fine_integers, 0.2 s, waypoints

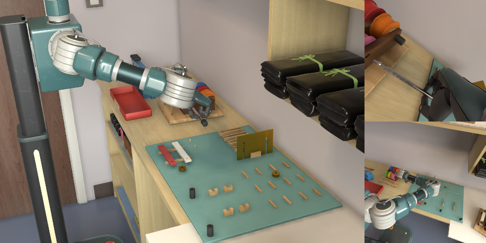R 527 -19 58, -8 -2 -100, 99 -10 -8, 0, tips 17 35 106, 19 55 108, 7 44 65, -10 42 57, -22 41 52. Base. Camera -57 -1569 833, 28 86 -43, 94 -33 -4
52749,-1941,5801,-22979,-20811,1207,0,1720,3518,10593,1893,5548,10820,652,4423,6492,-991,4206,5717,-2185,4134,5190,0,0,0

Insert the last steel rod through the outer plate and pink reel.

52850,-1308,5854,-22969,-20820,1165,0,1842,3877,10475,1961,5148,10600,654,4425,6482,-1000,4227,5715,-2110,4046,5238,2,-1,1
